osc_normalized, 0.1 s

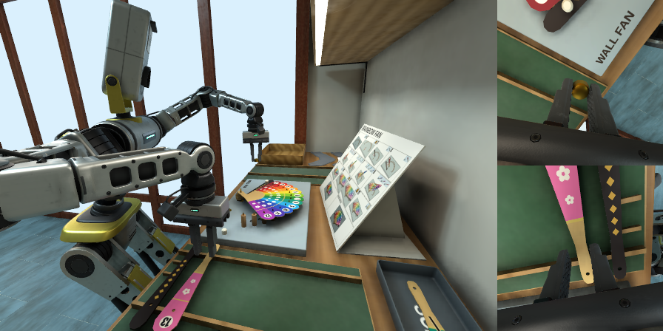R 311 -336 875, 0 0 -100, -95 32 0, 24. L 482 198 938, 0 0 -100, -100 6 0, 20. Base. Camera 389 -778 1186, 6 96 -27, 100 -7 -4

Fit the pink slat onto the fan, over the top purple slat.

[-0.002, 0.002, -0.008, 0.000, 0.000, 0.000, 0.56, 0.000, 0.000, 0.000, 0.000, 0.000, 0.000, 0.99, 0.000, 0.000, 0.000]
